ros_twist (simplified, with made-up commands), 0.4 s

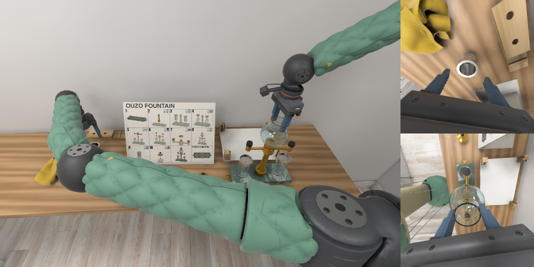R 494 230 331, 0 0 -100, 96 29 0, 54. L 555 1035 101, -16 -21 -97, 80 -60 0, 78. Base. Camera -89 486 816, 72 3 -69, 7 -100 2

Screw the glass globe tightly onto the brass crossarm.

right_twist: {linear: {x: -0.002, y: -0.003, z: 0.000}, angular: {x: 0.02, y: -0.01, z: 0.01}}
right_gripper: {position: 0.067}
left_twist: {linear: {x: -0.002, y: 0.000, z: 0.000}, angular: {x: 0.00, y: 0.00, z: 0.00}}
left_gripper: {position: 0.078}
cmd_vel: {linear: {x: 0.000, y: 0.000}, angular: {z: 0.000}}
